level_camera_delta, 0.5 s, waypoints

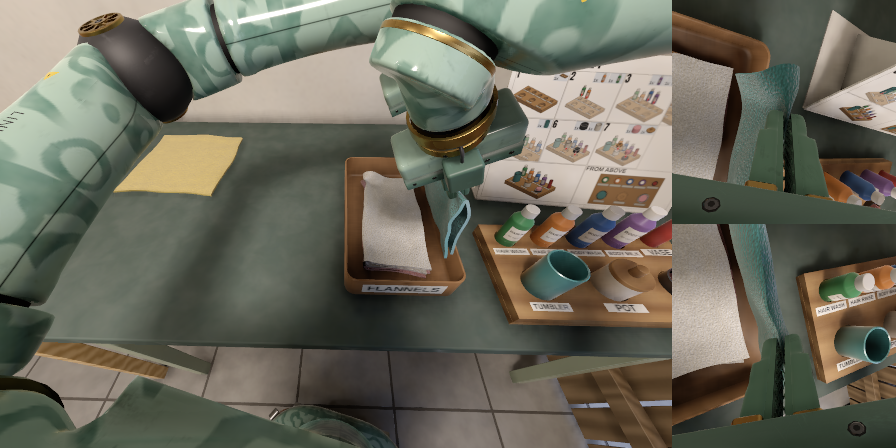R 163 224 241, 46 85 26, 88 -47 -3, 4. L 169 224 414, 46 83 32, 88 -47 -3, 4. Base. Head 14 52. Camera 1243, 0 78 62, 100 0 0

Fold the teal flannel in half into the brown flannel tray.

R500500500500500500498 L500500500500500500498 B500500500
